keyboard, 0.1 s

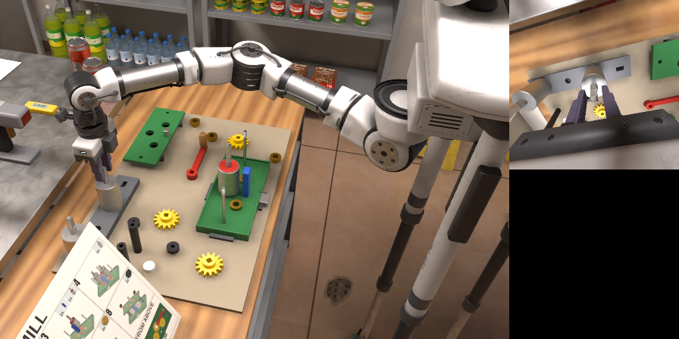R -331 795 837, 0 100 0, 23 0 97, 28. Base. Camera 938, 2 68 73, 100 -3 0

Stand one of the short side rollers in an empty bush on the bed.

> x27
